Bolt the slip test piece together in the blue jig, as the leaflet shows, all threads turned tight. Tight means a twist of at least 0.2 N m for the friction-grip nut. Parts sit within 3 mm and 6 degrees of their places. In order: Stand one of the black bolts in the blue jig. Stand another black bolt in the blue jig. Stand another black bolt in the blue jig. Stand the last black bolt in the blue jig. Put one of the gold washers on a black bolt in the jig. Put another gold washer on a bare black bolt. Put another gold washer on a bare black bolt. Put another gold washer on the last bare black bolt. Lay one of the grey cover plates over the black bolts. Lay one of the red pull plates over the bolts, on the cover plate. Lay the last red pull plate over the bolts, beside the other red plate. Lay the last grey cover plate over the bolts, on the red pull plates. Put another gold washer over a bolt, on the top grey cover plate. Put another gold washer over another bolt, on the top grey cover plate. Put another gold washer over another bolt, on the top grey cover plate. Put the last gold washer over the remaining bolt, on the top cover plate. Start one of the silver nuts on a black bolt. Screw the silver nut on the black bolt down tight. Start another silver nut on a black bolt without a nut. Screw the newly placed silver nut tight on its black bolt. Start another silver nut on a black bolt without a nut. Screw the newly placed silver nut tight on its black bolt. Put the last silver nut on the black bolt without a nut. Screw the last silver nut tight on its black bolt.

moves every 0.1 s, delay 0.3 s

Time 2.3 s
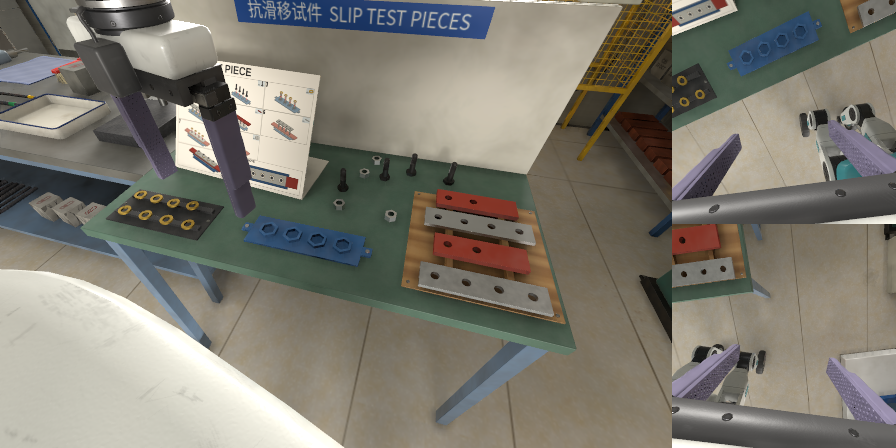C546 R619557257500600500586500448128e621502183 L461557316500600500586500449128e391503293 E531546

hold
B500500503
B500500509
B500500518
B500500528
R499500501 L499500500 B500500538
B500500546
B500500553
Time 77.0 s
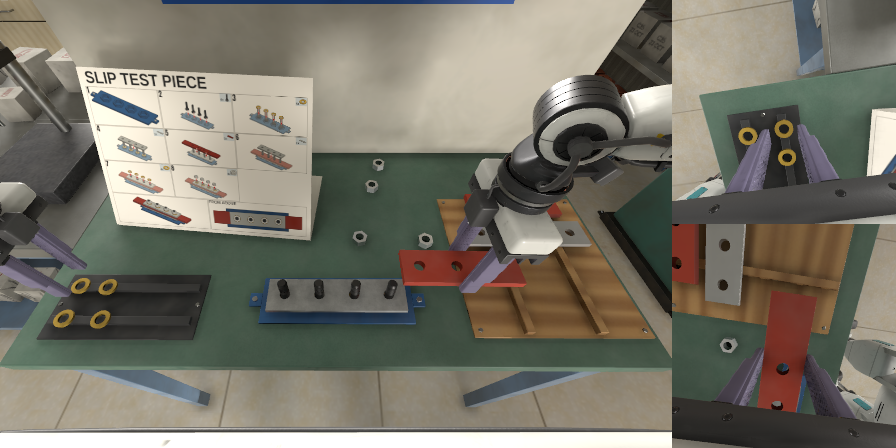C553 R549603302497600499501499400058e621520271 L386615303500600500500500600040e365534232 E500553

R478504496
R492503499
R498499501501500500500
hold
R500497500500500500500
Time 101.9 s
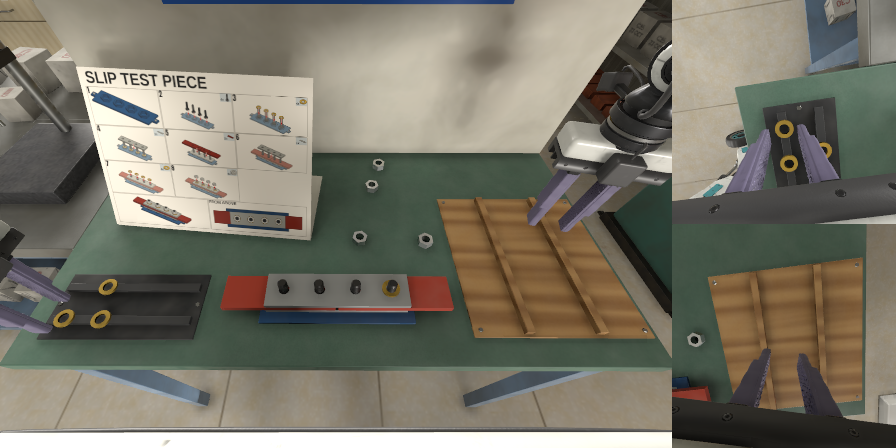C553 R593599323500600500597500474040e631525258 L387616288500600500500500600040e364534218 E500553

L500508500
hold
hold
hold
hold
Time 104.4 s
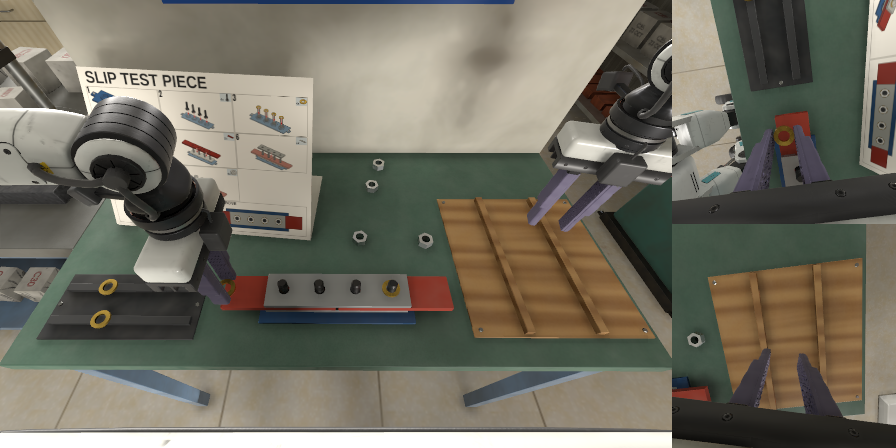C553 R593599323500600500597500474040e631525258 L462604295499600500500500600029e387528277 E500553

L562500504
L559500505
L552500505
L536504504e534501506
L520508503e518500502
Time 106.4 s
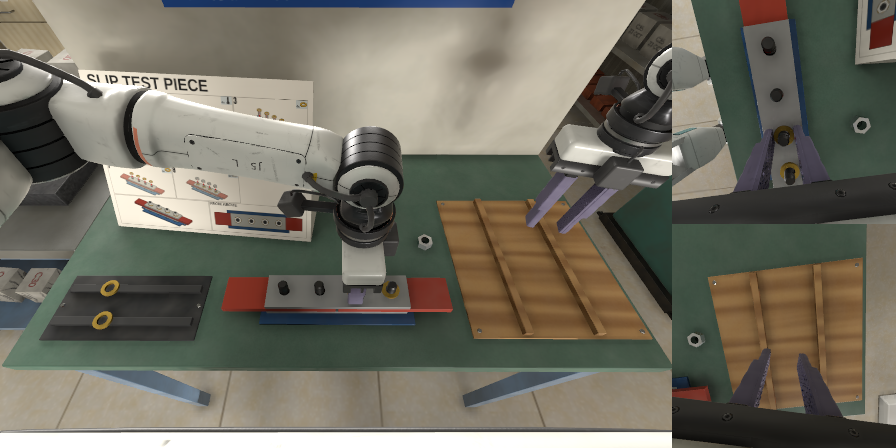C553 R593600323500600500597500474040e631526258 L510614298500600500500500600029e436534299 E500553

L500490500
L499481500
L495477500
L488479501
L473487501
L458494502
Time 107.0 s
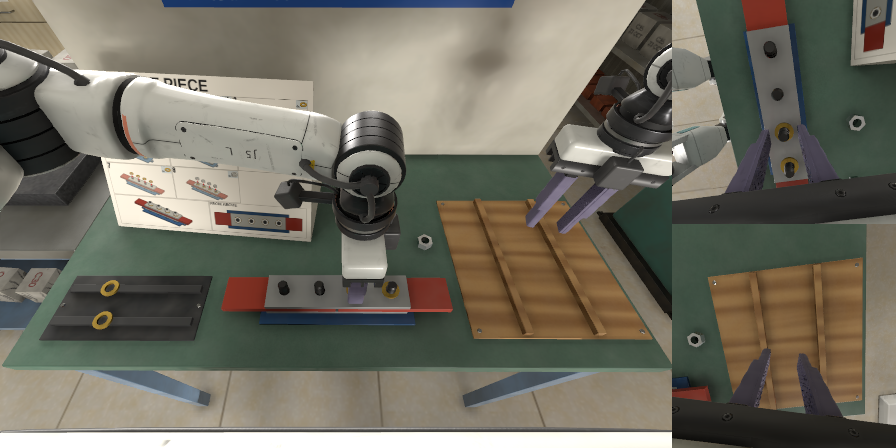C553 R593600323500600500597500474040e631526258 L509609298500600500500500600040e435532299 E500553

L447498502
L441500502
L439501502
L439502503
L439506503e449499465
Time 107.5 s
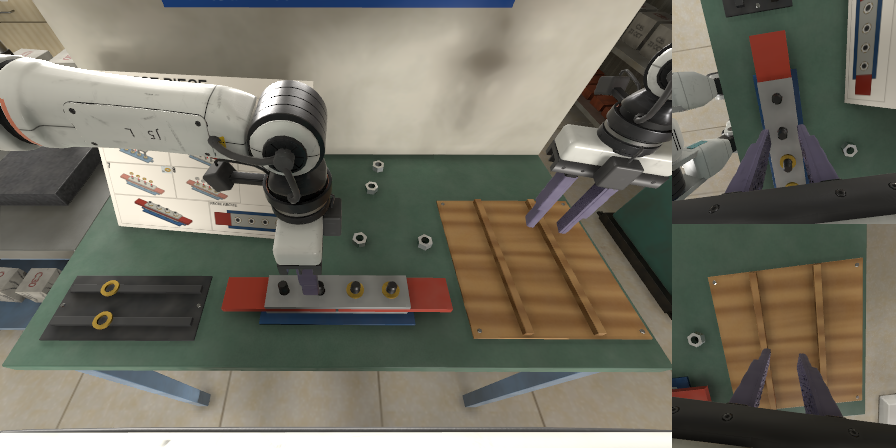C553 R593600323500600500597500474040e631526258 L489603299500600500500500600040e418528295 E500553

L439509502
L440510502
L440511503
L440511503
L440511503
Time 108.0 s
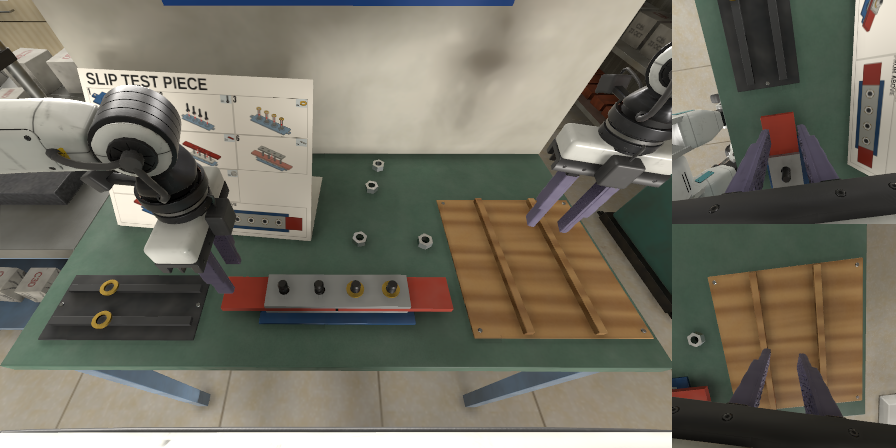C553 R593600323500600500597500474040e631525258 L459605300501600500500500600040e388528277 E500553

L440512502
L440511503e481502459
L441510503e487500463
L444510502
L455509502
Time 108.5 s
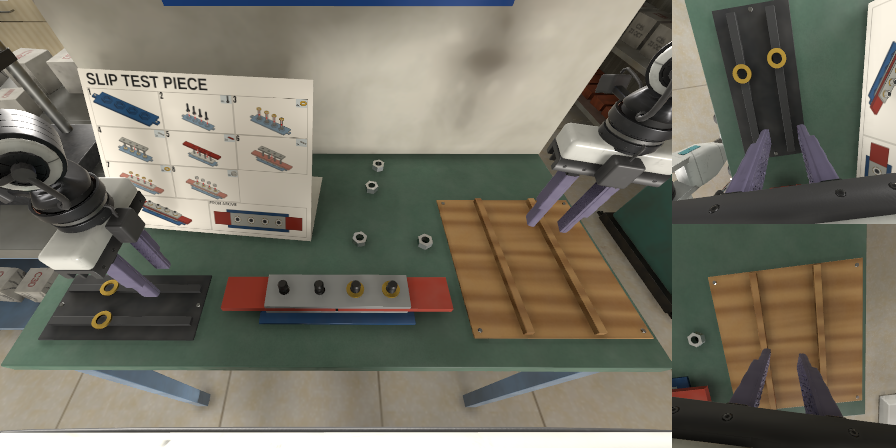C553 R593600323500600500597500474040e631526258 L423612302501600500500500600040e371533252 E500553

L468506502
L483503501
hold
hold
hold
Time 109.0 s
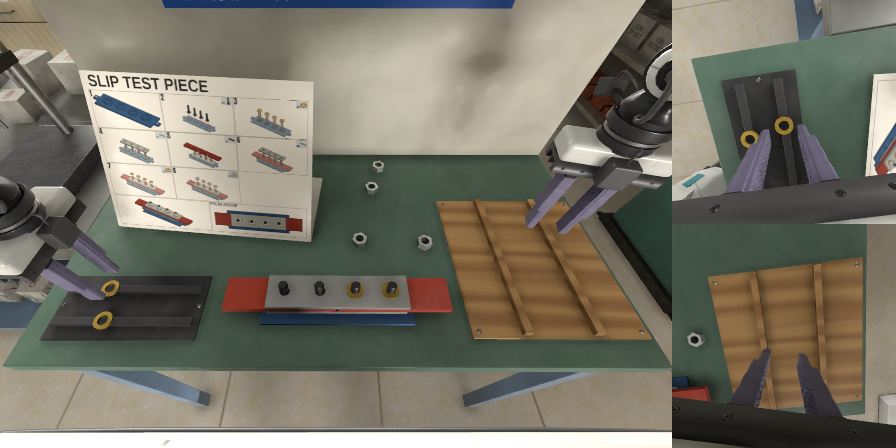C553 R593601323500600500597500474040e631526258 L400617303501600500500500600040e366534238 E500553

hold
L500506501
L500512501
L500515500
L500513500500500500460
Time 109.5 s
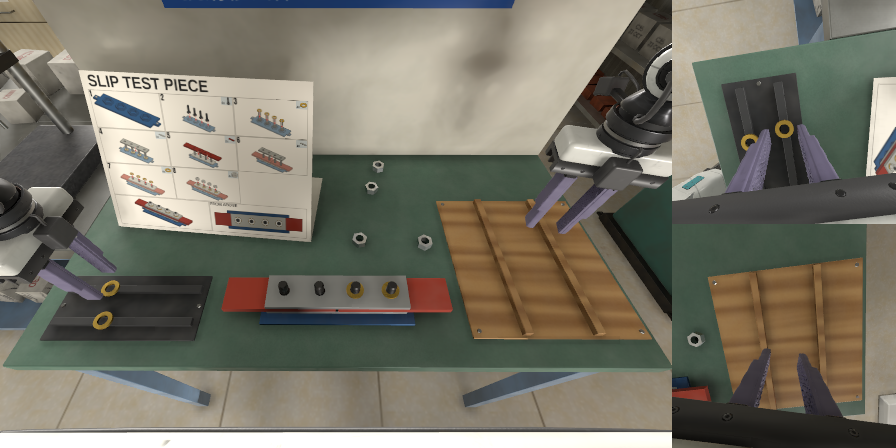C553 R593601323500600500597500474040e631526258 L399617303500600500500500600040e366534237 E500553

L500508500
hold
hold
hold
hold
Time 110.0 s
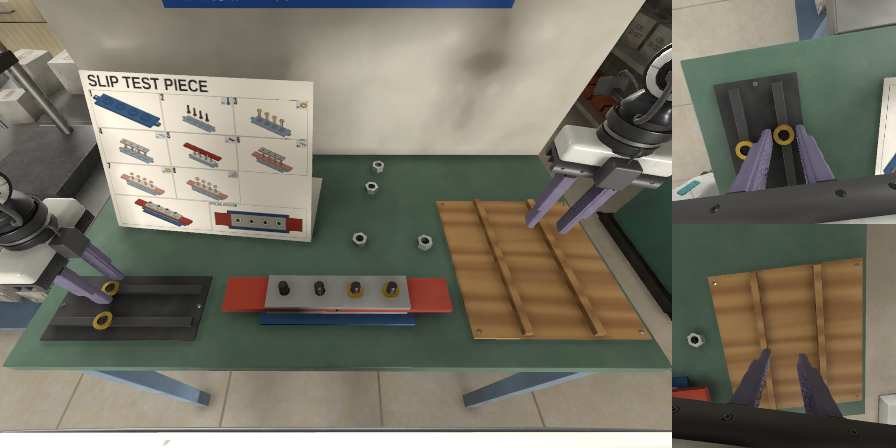C553 R593601323500600500597500474040e631526258 L399623303500600500500500600029e366535239 E500553

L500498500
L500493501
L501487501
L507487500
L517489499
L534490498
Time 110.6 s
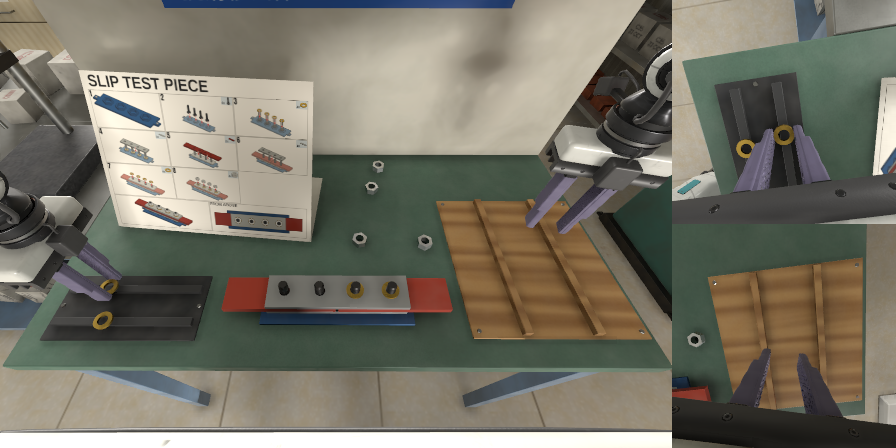C553 R593601323500600500597500474040e631526258 L399621303500600500500500600029e366535238 E500553

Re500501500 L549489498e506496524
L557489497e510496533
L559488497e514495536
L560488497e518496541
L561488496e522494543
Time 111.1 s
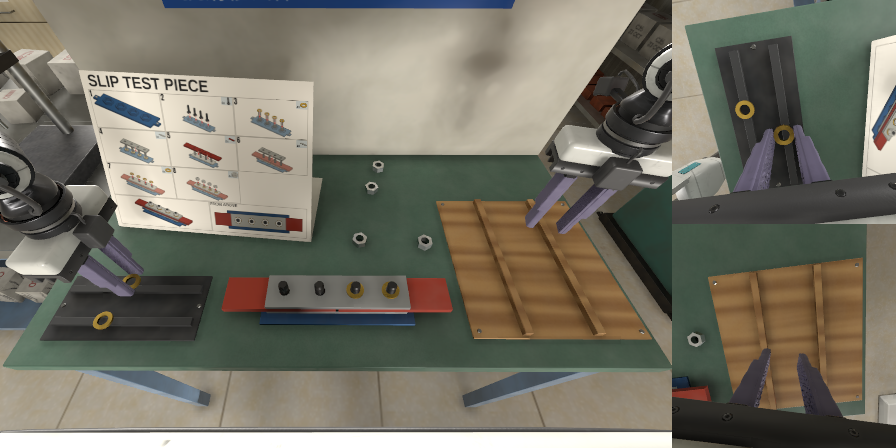C553 R593601323500600500597500474040e631526258 L416615302500600500500500600029e368534244 E500553

L561488496e530494546
L561487498e535493546
L560488497e538494543
L560489497e542493540
R500501500 L561492497
